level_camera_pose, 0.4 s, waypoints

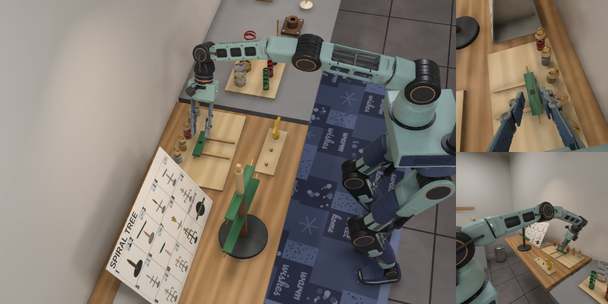R -177 1551 1268, -13 88 -45, -97 -1 26, 35. Base. Camera 2435, -4 80 60, 100 5 0
R456888567487588455403499526035 B500500500

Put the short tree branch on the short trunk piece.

R455899567
